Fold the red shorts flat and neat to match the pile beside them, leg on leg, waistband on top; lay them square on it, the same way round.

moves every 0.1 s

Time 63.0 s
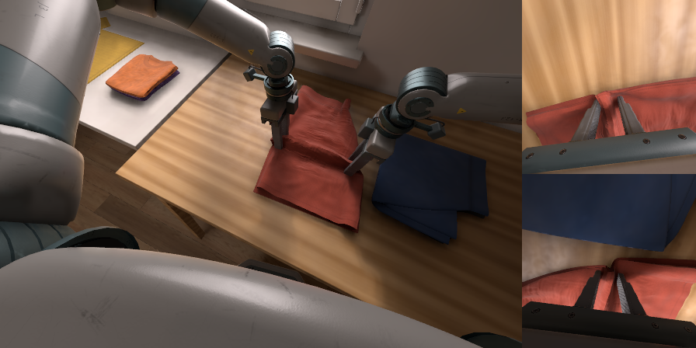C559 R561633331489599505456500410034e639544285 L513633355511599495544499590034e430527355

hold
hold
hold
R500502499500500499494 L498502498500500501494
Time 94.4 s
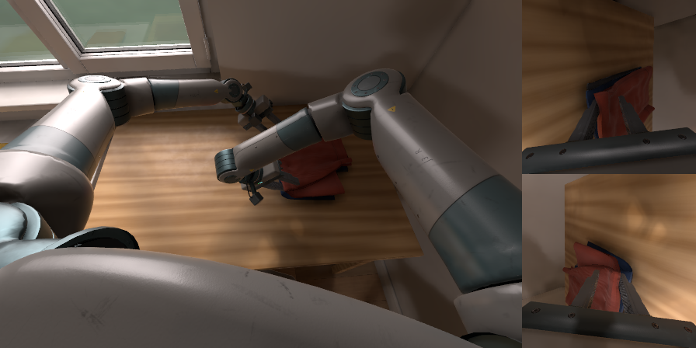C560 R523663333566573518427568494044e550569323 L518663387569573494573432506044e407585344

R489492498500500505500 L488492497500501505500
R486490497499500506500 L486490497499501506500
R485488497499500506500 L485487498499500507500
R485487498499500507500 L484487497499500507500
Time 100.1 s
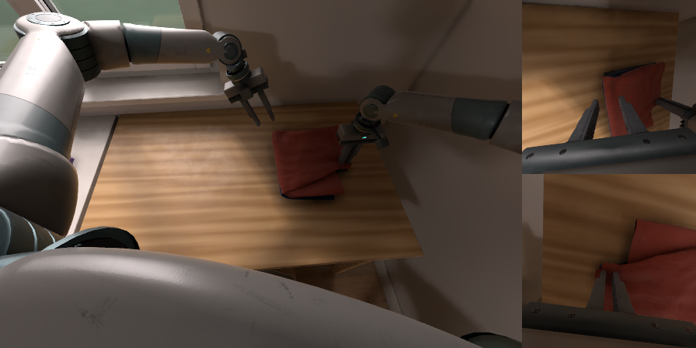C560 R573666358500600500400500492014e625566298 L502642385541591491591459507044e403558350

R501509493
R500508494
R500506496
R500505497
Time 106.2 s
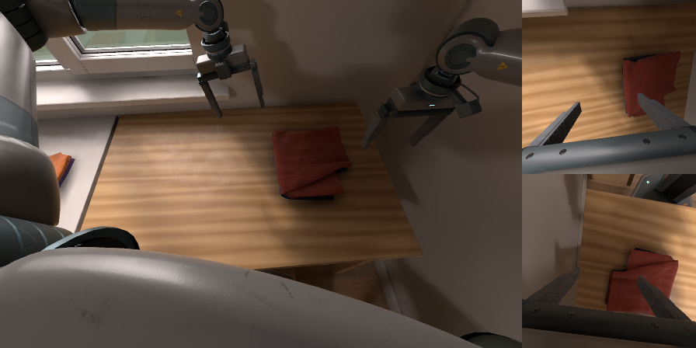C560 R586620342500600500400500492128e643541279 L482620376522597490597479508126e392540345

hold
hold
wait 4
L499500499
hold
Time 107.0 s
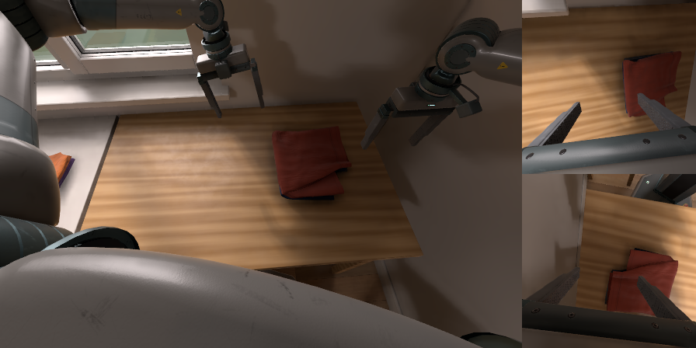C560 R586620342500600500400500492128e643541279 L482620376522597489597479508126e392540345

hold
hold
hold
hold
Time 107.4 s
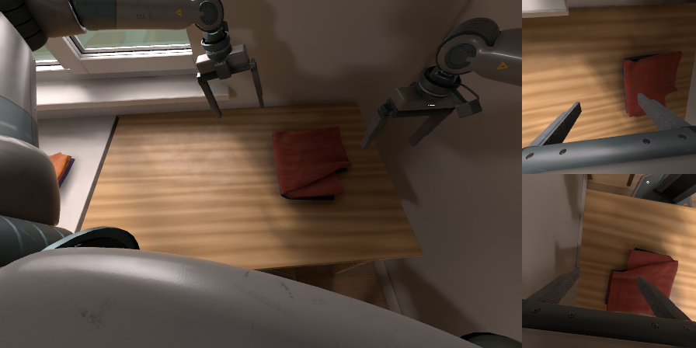C560 R586620342500600500400500492128e643541279 L482621376522597489597479508126e392540345

hold
hold
hold
hold
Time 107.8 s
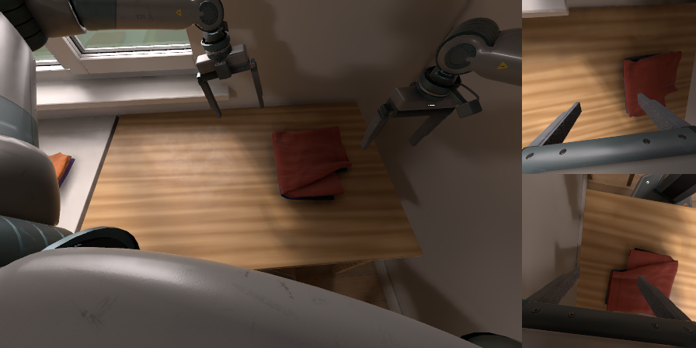C560 R586620342500600500400500492128e643541279 L482621376522597489597479508126e392540345

done
